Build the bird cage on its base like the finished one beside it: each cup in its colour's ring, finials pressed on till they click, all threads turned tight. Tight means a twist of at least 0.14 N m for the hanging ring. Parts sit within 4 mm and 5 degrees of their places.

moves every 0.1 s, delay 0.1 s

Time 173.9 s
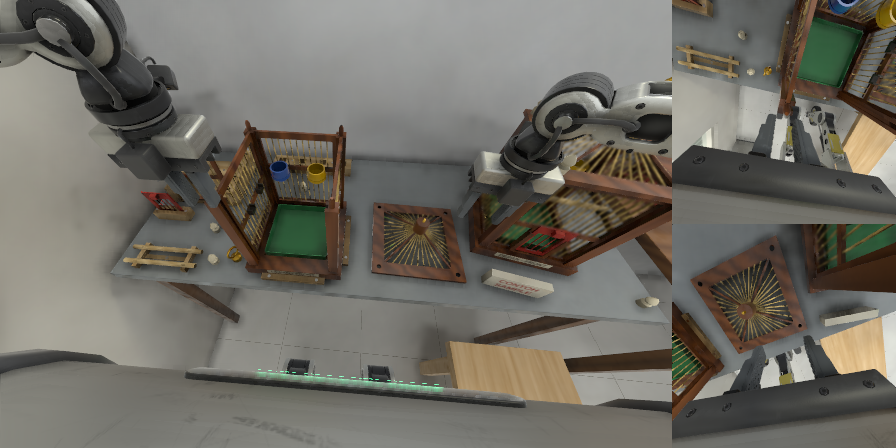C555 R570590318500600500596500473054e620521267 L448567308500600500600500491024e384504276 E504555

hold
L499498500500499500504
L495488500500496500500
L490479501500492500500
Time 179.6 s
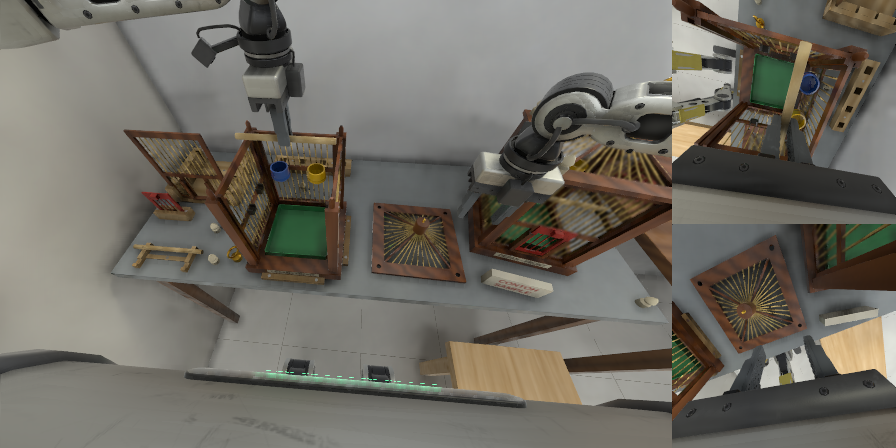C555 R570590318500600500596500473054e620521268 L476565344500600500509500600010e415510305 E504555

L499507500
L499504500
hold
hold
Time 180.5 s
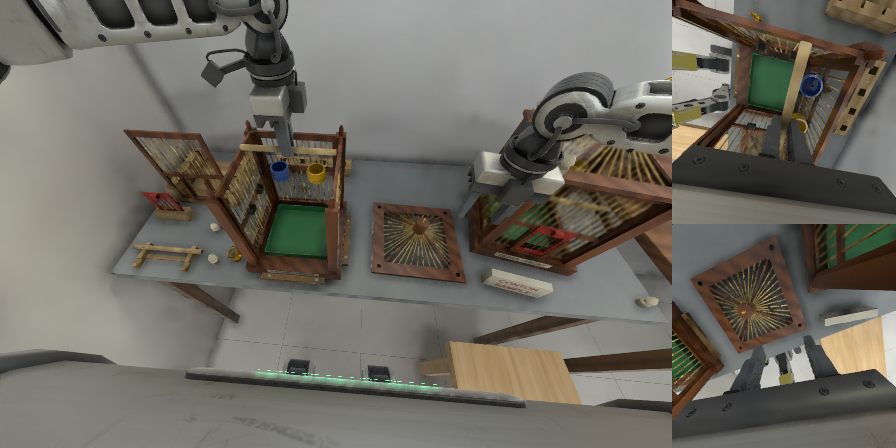C555 R570589318500600500596500473054e620521268 L476571344500600500509500600010e415513306 E504555

L500524500
L500530500
L500534500
L500534500
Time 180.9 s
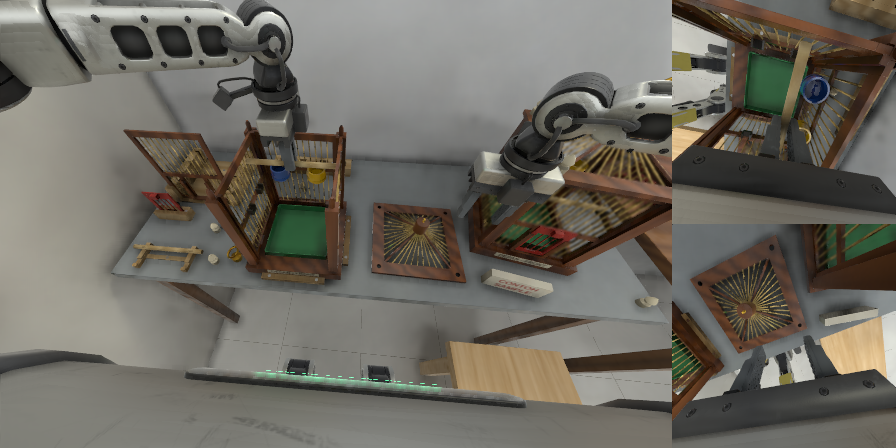C555 R570589318500600500596500473054e620521268 L476581344500600500509500600010e415517307 E504555

L500531500
L500526500
L500518500
L500512500
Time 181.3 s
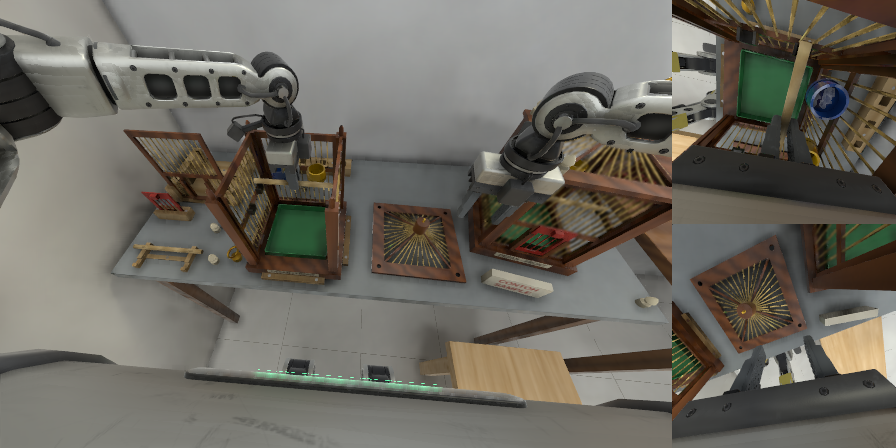C555 R570589318500600500596500473054e620521268 L476595344500600500509500600010e415525308 E504555

L500509500
L500508500
L500505500
hold
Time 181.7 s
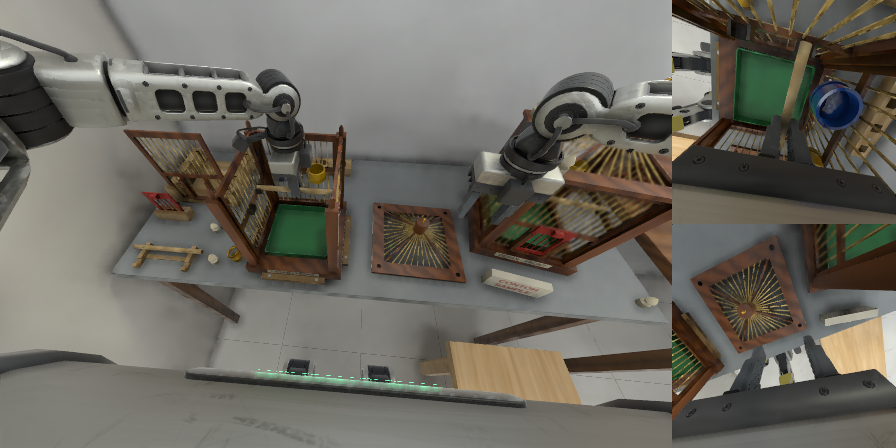C555 R570589318500600500596500473054e620521268 L476599344500600500509500600010e416526308 E504555

hold
L500500500
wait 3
L500501501500500500517
hold
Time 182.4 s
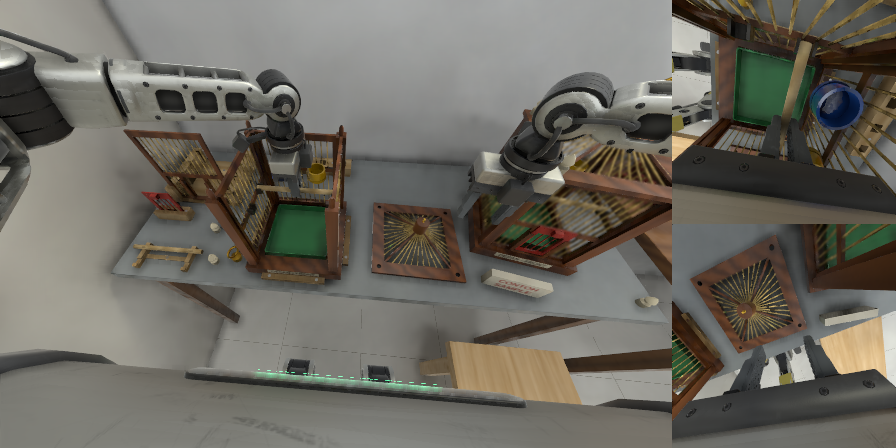C555 R570589318500600500596500473054e620521268 L476598344500600500509500600010e416526308 E504555

L500502500
L500501500
L500493500
L500476500
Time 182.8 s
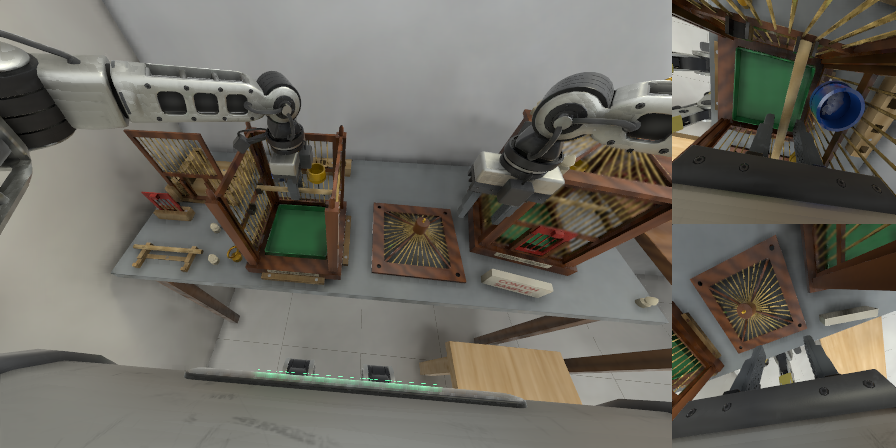C555 R570589318500600500596500473054e620521268 L476599344500600500509500600027e416527308 E504555

L500458500
L500445500
L499440500
L498441499
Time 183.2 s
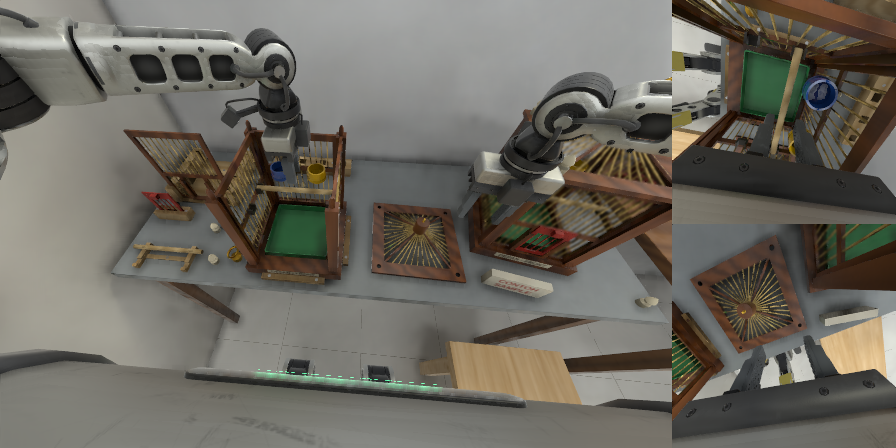C555 R570589318500600500596500473054e620521268 L476583344500600500509500600027e415519307 E504555

L491449498
L477463495
L462480492e470490481
L449497489
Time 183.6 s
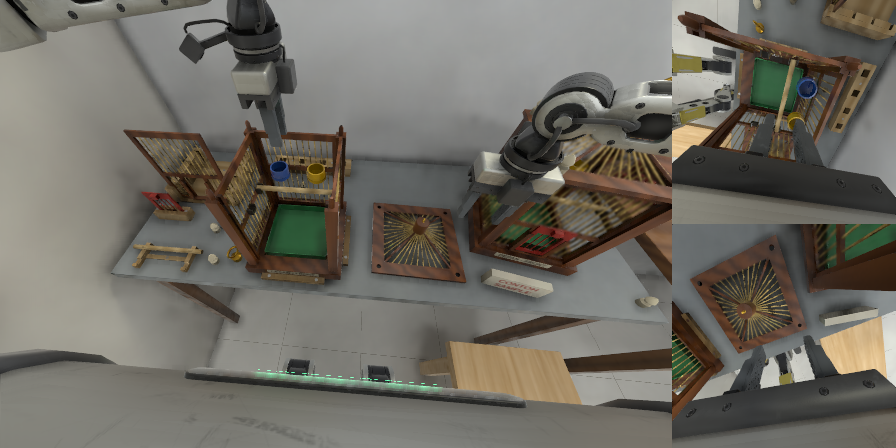C555 R570590318500600500596500473054e620521268 L471561343500600500509500600027e410510303 E504555

L443511487
L441521487
L443527487
L445531487
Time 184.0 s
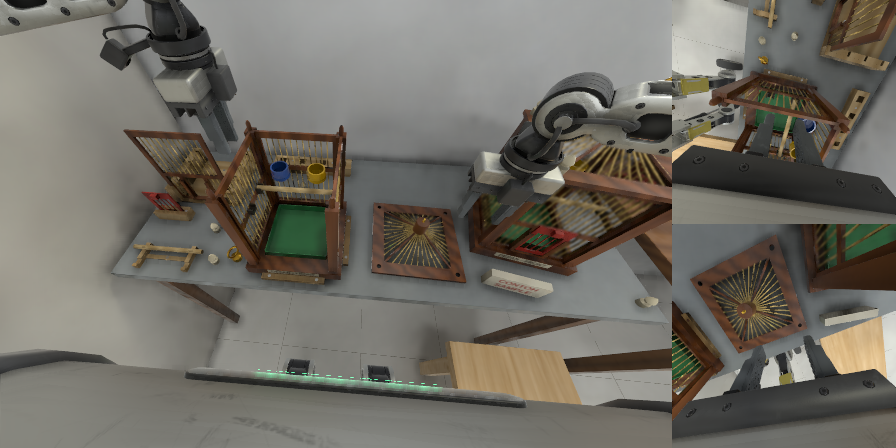C555 R570589318500600500596500473054e620521268 L447564338500600500509500600027e392513291 E504555

L447533488
L448536489
L449538489
L451539489
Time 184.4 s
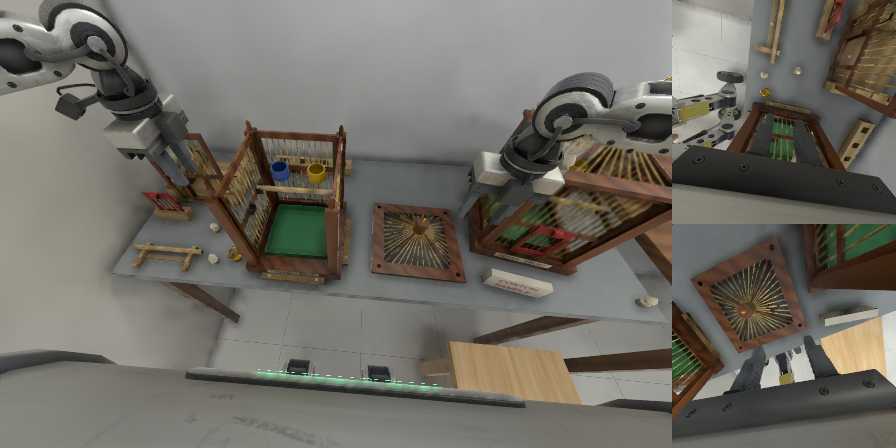C555 R570589318500600500596500473054e620521268 L424578332501600500509500600027e379522276 E504555

L453541489
L455544490
L458547491
L461549491
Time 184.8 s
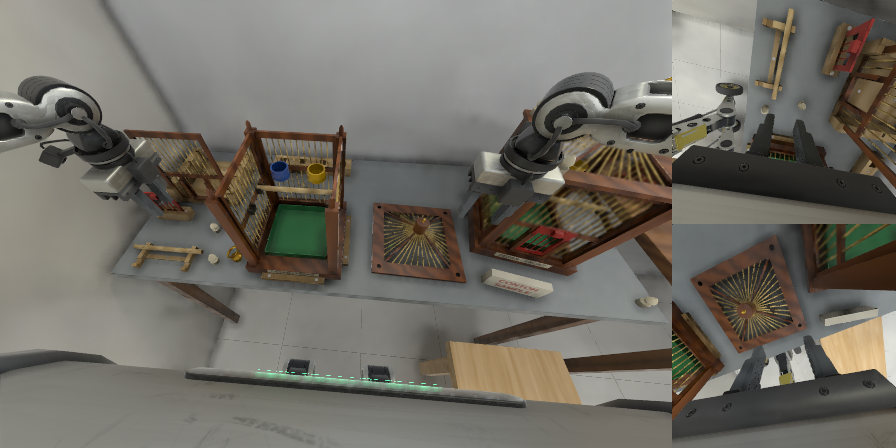C555 R570589318500600500596500473054e620521268 L403597328500600500509500600027e374527264 E504555

L466552492e499506498
L474555494e503506509
L483552497
L492544498
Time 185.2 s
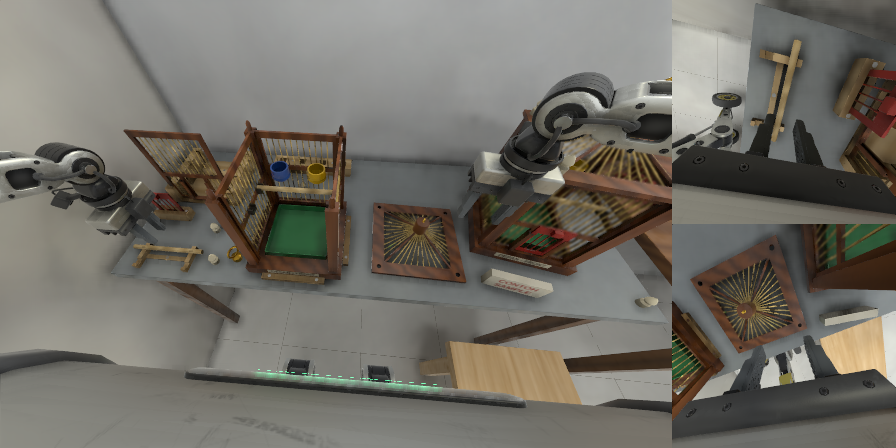C555 R570589318500600500596500473054e620521268 L388620324500600500509500600027e374530263 E504555

L498532499
L501517500
L501506501
hold
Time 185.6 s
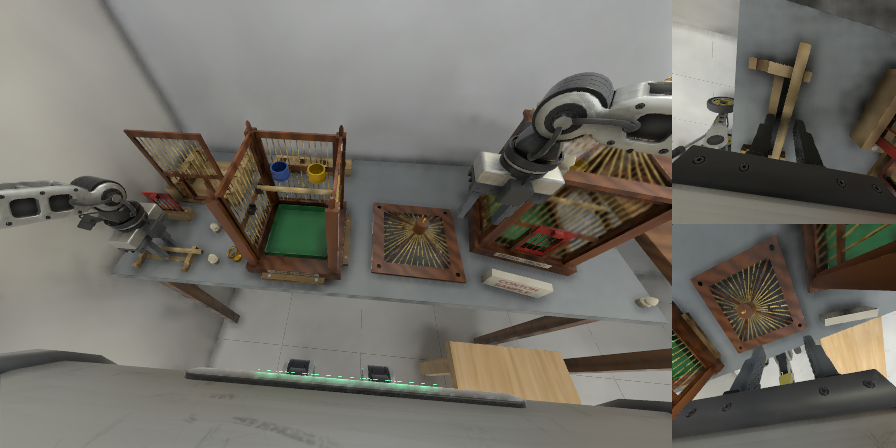C555 R570590318500600500596500473054e620521268 L386634324500600500509500600027e376534268 E504555

L500500500
L500500500
hold
L500500500500500500472
hold
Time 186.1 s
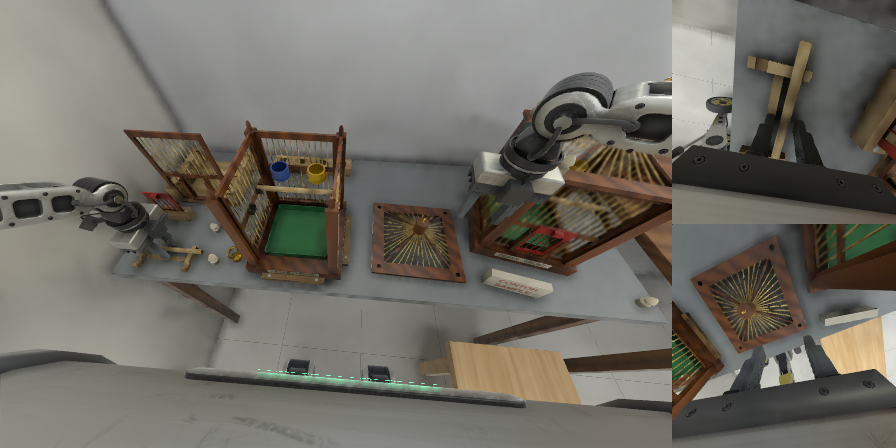C555 R570590318500600500596500473054e620521268 L386635324500600500509500600026e376535268 E504555

hold
hold
L500494500
L500481500
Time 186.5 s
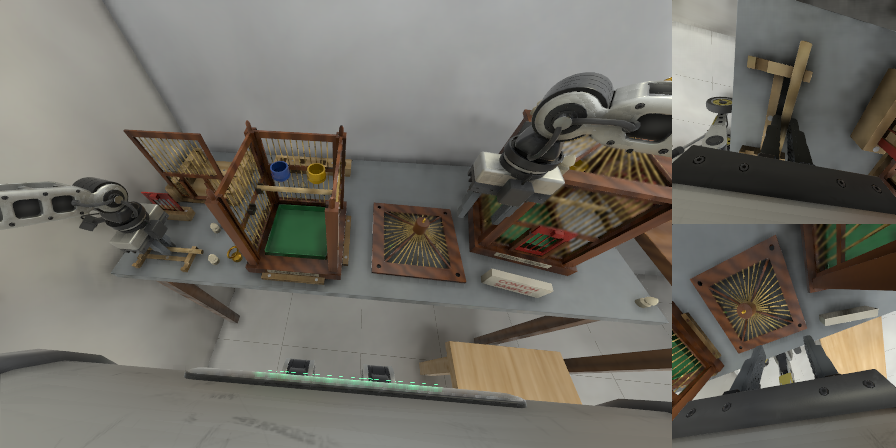C555 R570590318500600500596500473054e620521268 L386634324500600500509500600010e376534268 E504555

L501465500
L504450500
L508441500
L513438500
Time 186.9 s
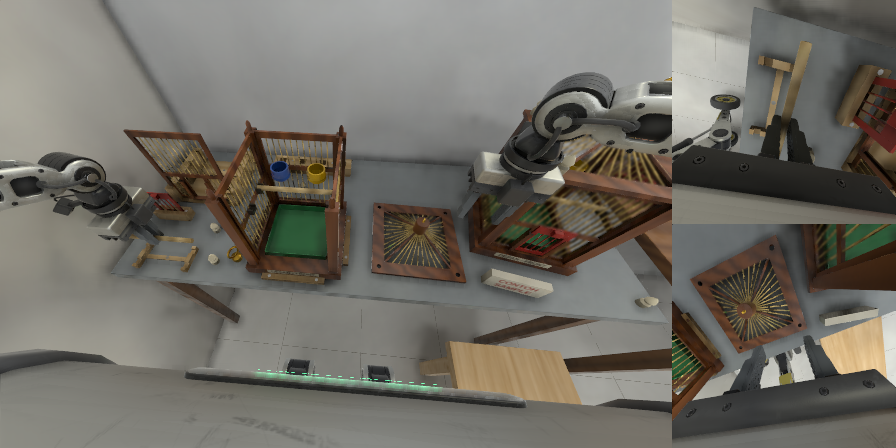C555 R570590318500600500596500473054e620521268 L388617324500600500509500600010e373531262 E504555

L518438501
L524440501
L529442501
L535445502
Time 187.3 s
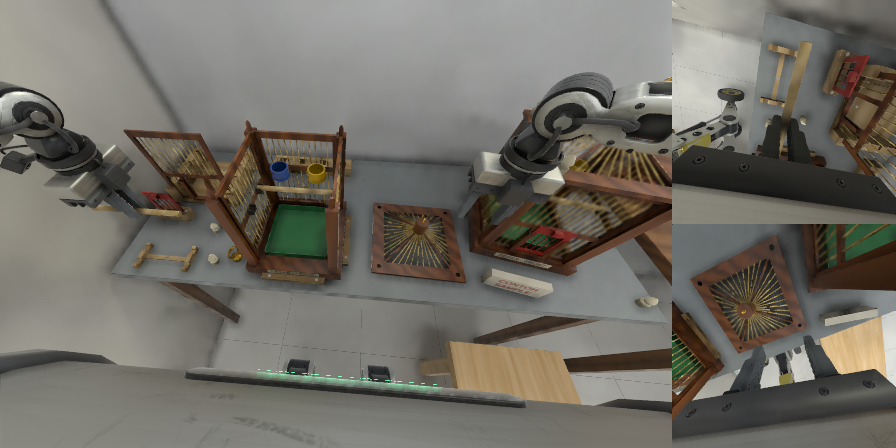C555 R570590318500600500596500473054e620521268 L396590324500600500509500600010e372527256 E504555

L540448502e506488517
L544452502e508484523
L548456503
L551461503
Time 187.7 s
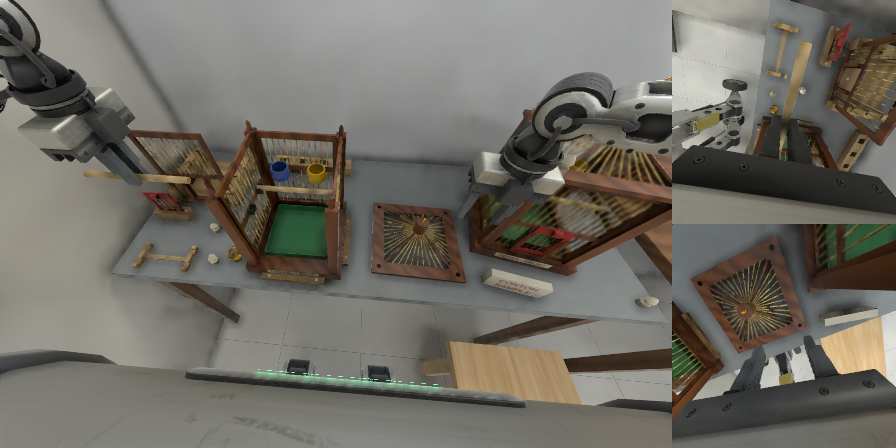C555 R570590318500600500596500473054e620521268 L414568325500600500509500600010e374522263 E504555

L554465503
L558470503
L560476503e530476537
L562483503
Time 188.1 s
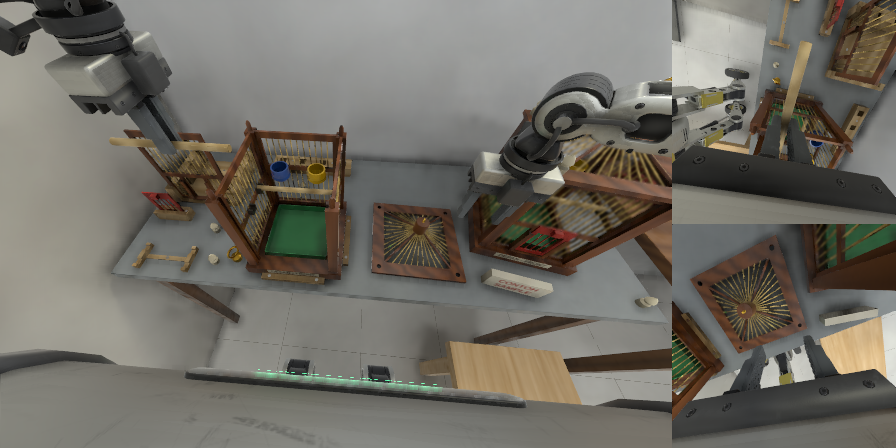C555 R570590318500600500596500473054e620521268 L438554326500600500509500600010e382514279 E504555

L563491503
L562503504
L555516503
L541530502501501499500
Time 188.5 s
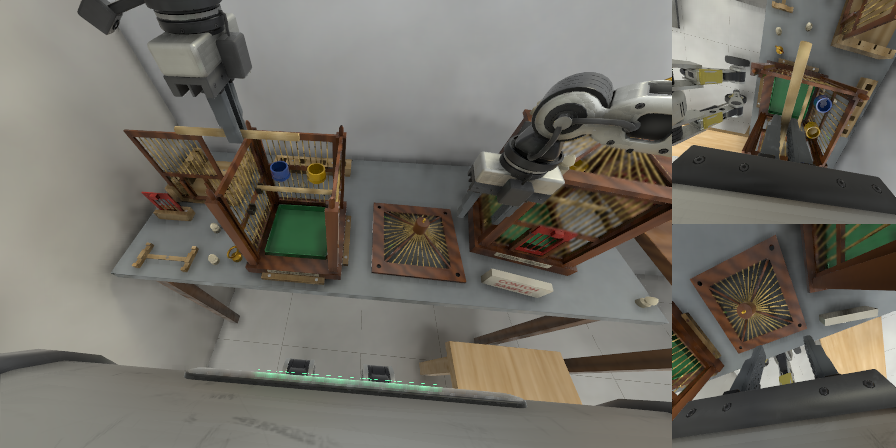C555 R570589318500600500596500473054e620521268 L465552328500600500509501600010e399506295 E504555

L526536502
L511533501e507510507
L503525500
L500516500
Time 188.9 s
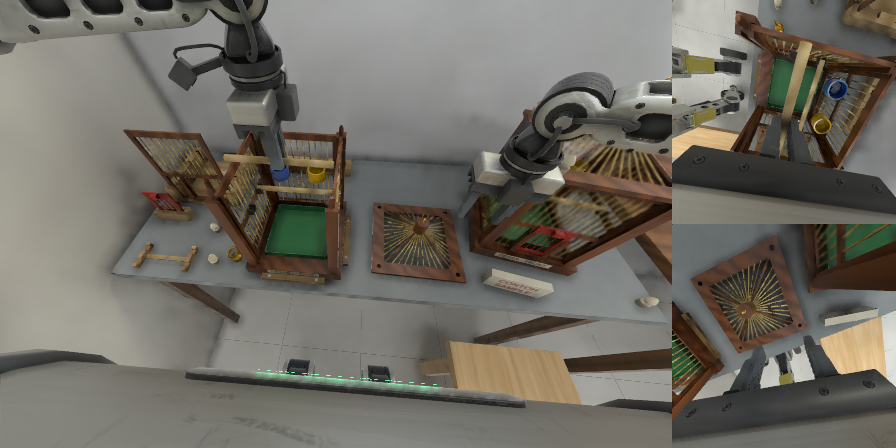C555 R570589318500600500596500473054e620521268 L475566328500600500510500600010e408510302 E504555

L499509500
L499504500
L500502500
hold
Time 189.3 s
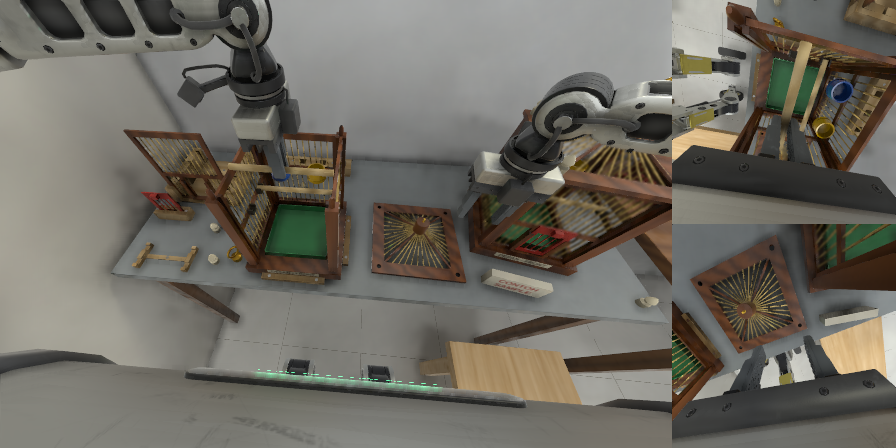C555 R570589318500600500596500473054e620521268 L475569328500600500510500600010e407512302 E504555

hold
hold
L499502500
L498506500499499500500
L498512500
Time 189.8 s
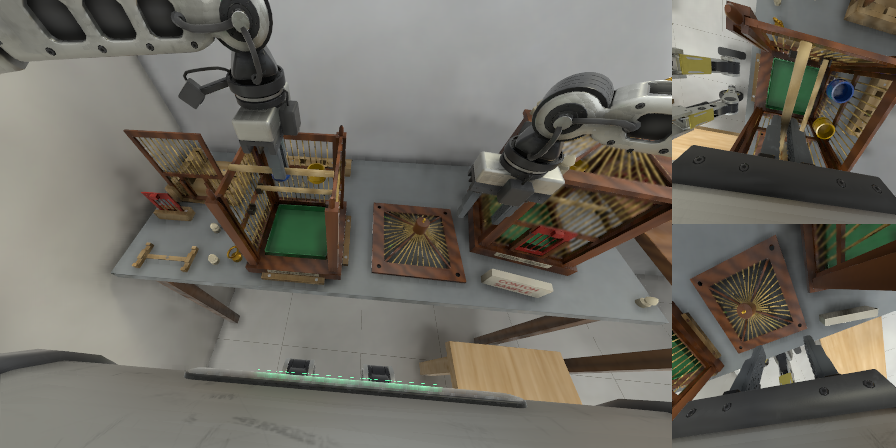C555 R570589318500600500596500473054e620521268 L475570328500600500509500600010e407512302 E504555

L499517500500500500500
L500524500
L500530500
L500534500
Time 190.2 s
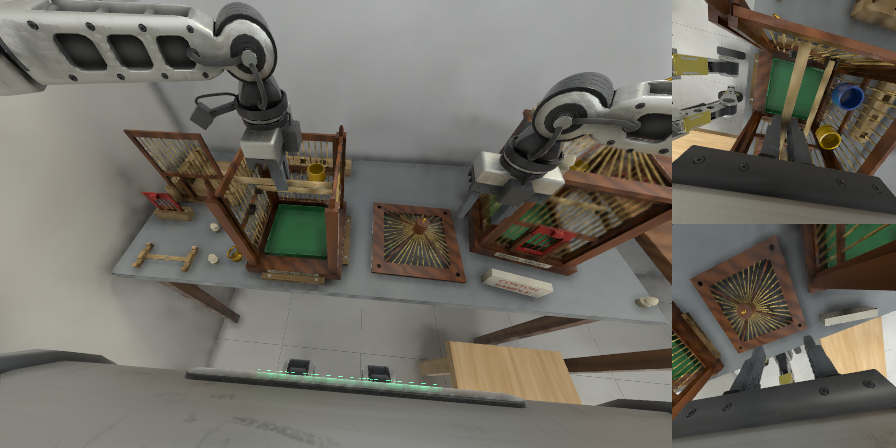C555 R570589318500600500596500473054e620521268 L474581328500600500509500600010e407518303 E504555

L501535500
L501530500
L500524500
L499517500
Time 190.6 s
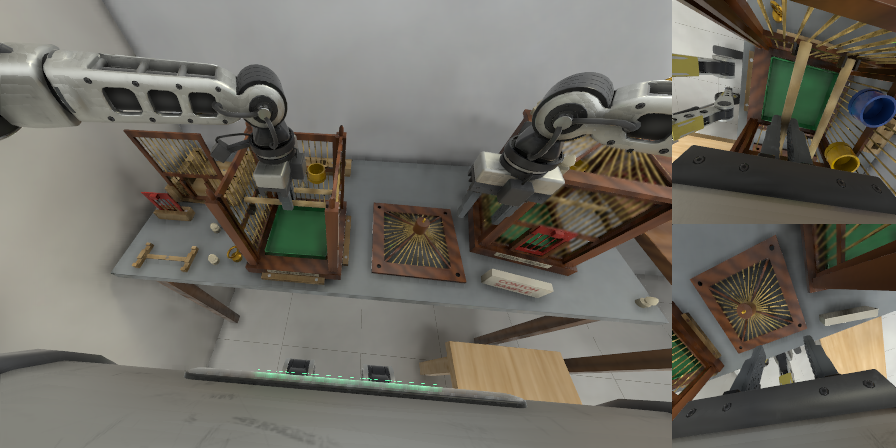C555 R570589318500600500596500473054e620521268 L475593328500600500509500600010e408523304 E504555

L500512500
L500509500
L500508500e502501501
Le502499501
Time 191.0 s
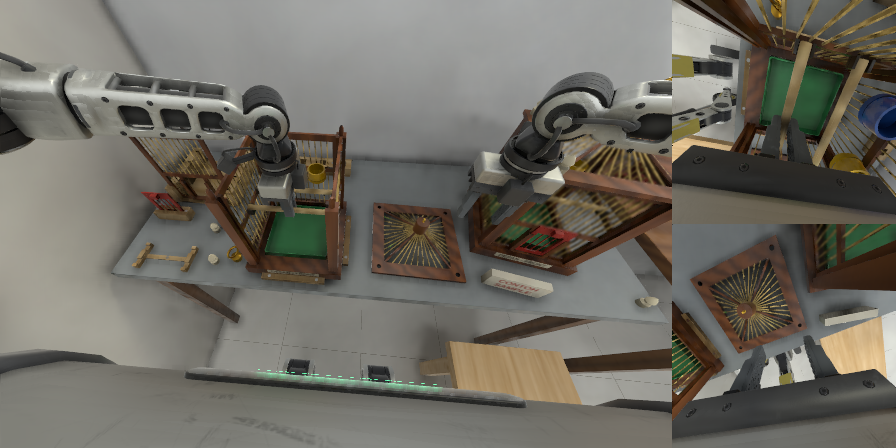C555 R570590318500600500596500473054e620521268 L474599328500600500509500600010e408526304 E504555

L500501500
hold
hold
L500501500500500500523
hold
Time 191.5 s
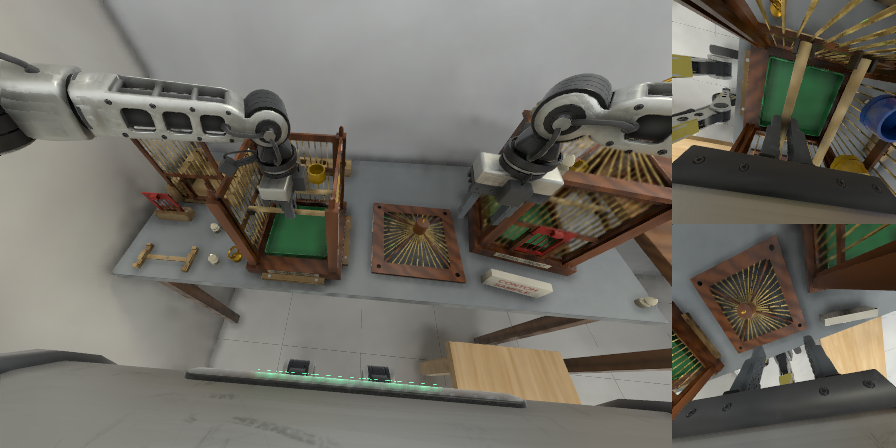C555 R570590318500600500596500473054e620521268 L474599328500600500509500600010e408526304 E504555

hold
hold
L500489500
L500472500
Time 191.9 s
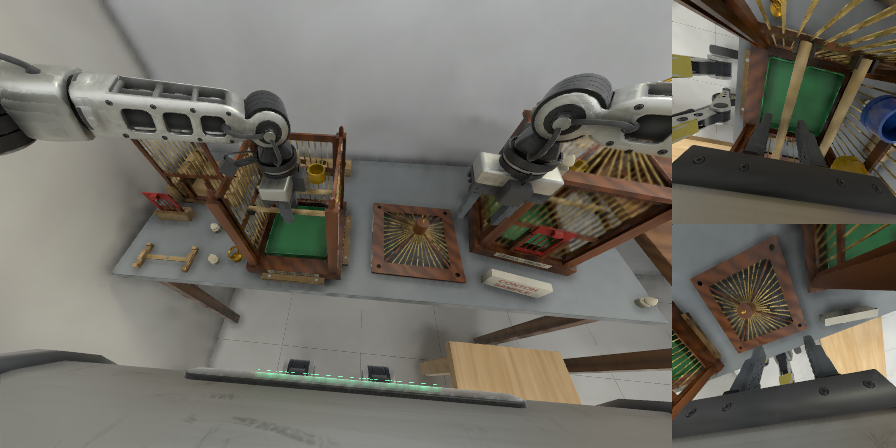C555 R570590318500600500596500473054e620521268 L474599328500600500509500600033e408526304 E504555

L500455500
L500444500
L499443500
L498449500499499500500e498475494
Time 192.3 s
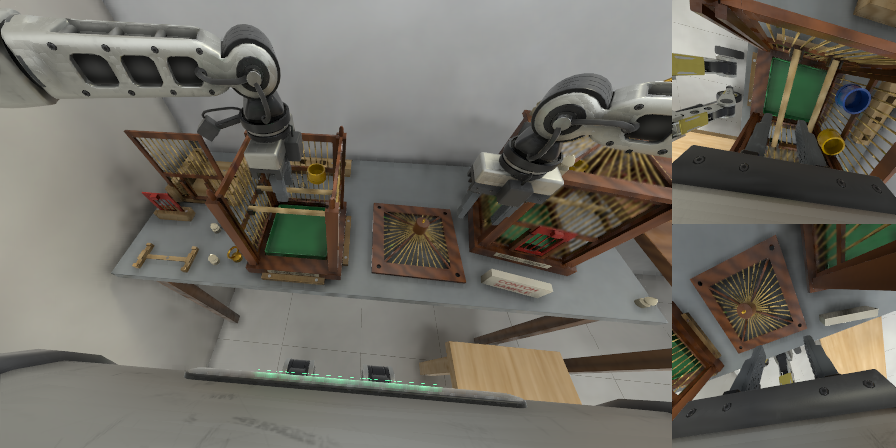C555 R570590318500600500596500473054e620521268 L474578328500600500509500600033e407518303 E504555

L490461500499495499500
L476475501500491497500
L460489502500487495500
L447499504500482494500
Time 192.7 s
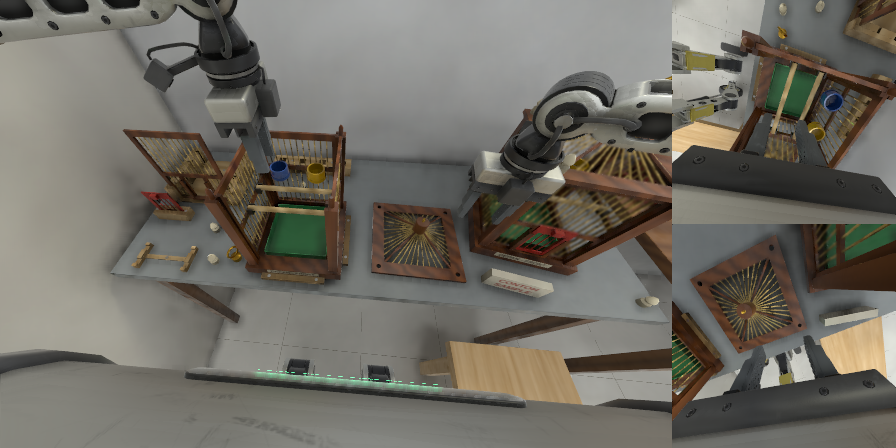C555 R570589318500600500596500473054e620520268 L467563328504600500500500600033e402511298 E504555

L441507505501478493500
L440513506502475492500
L440516507503474492500
L441518508504472492500
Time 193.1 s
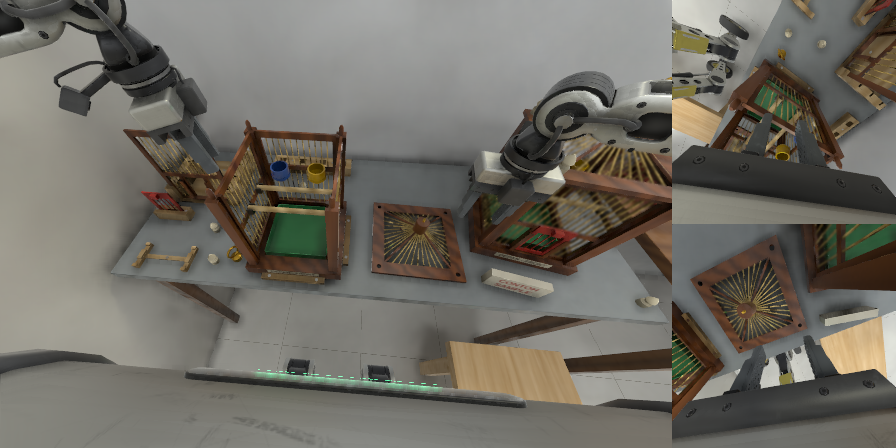C555 R570589318500600500596500473054e620521268 L442566331515599505466500594033e383517281 E504555

L442520508505471492500
L442523509505471492500
L442525511506472493500
L443527512508472494500
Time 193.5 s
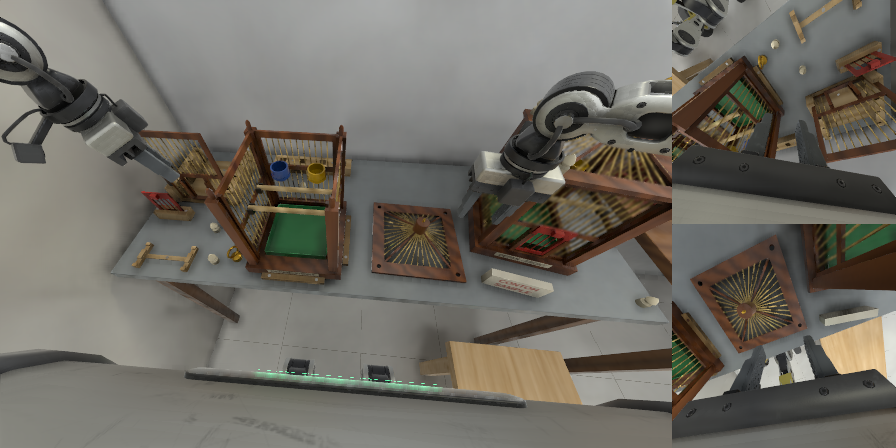C555 R570589318500600500596500473054e620521268 L416576335522596520429501571033e373525261 E504555

L444529512508472495500
L445532513508473496500
L449536515508475497500
L454540517508477498500
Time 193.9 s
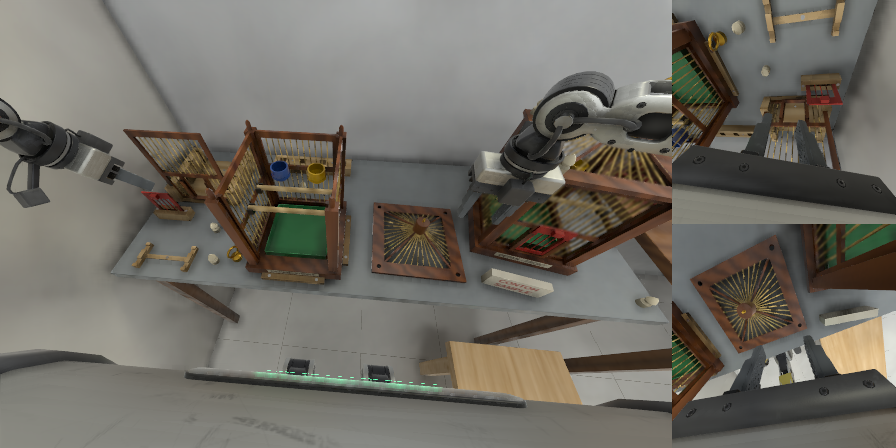C555 R570589318500600500596500473054e620521268 L392589340516590540407501536033e370527249 E504555

L464541517507481499500
L477538516505486500500
L489527513503491500500
L497514508502496500500e501500512
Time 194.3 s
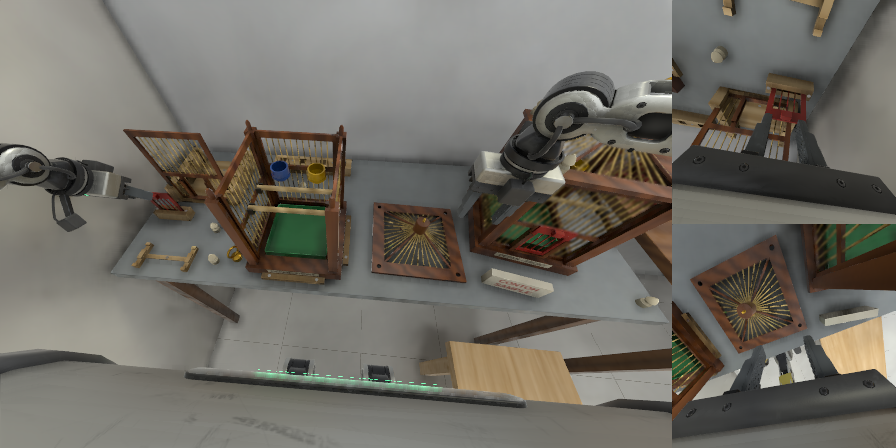C555 R570589318500600500596500473054e620520268 L378606347506586550401500511033e371529252 E504555

L500506503
hold
hold
hold
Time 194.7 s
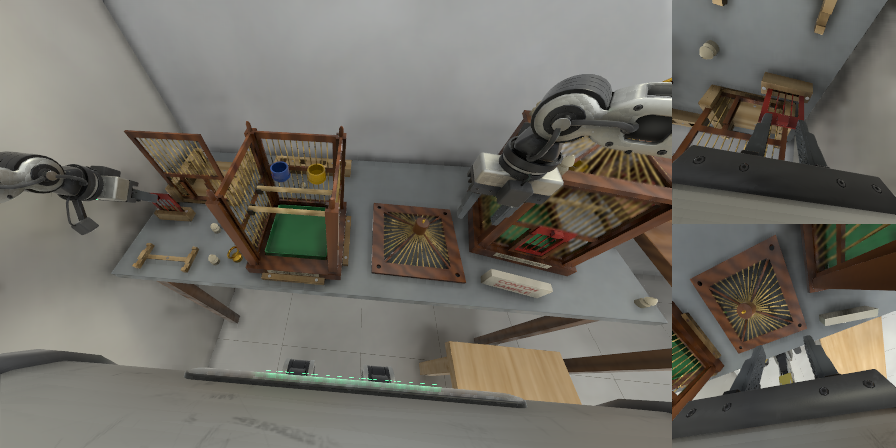C555 R570590318500600500596500473054e620521268 L377609348505586551400500509033e371530255 E504555

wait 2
L501506504500499500500
L501512508
L501513508
L500510506
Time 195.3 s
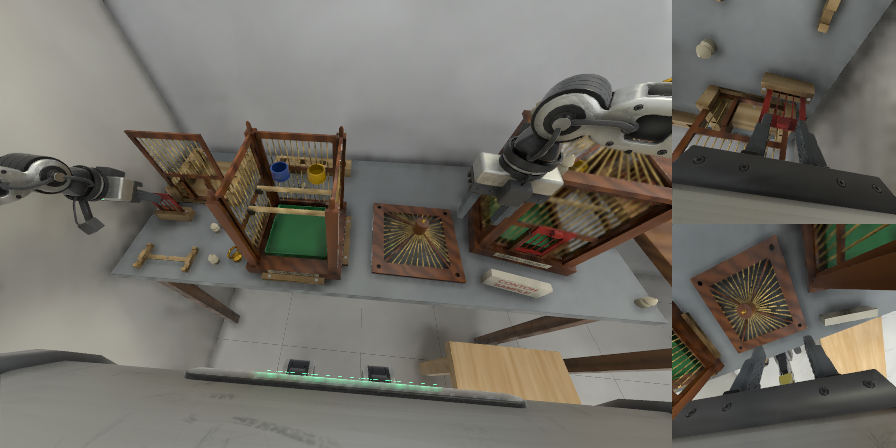C555 R570590318500600500596500473054e620521268 L377611350504586551400500508033e372530258 E504555

L500506503
hold
hold
hold
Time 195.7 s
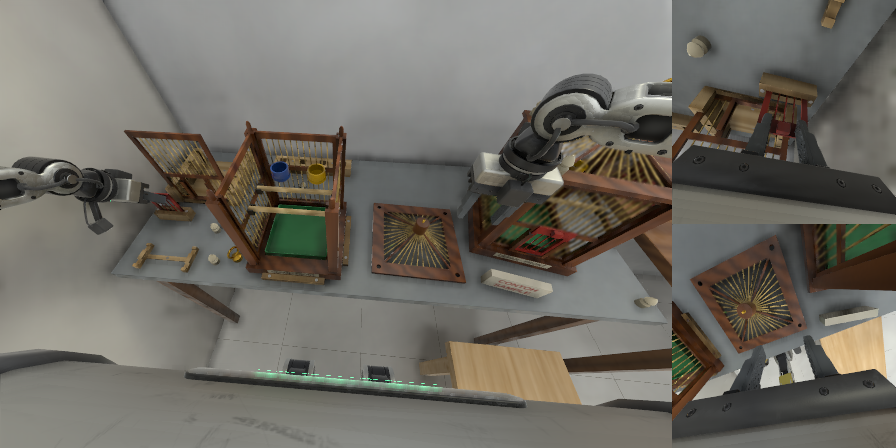C555 R570590318500600500596500473054e620521268 L378614352504586551400500508033e373531261 E504555

L500500500500500500466
hold
hold
hold
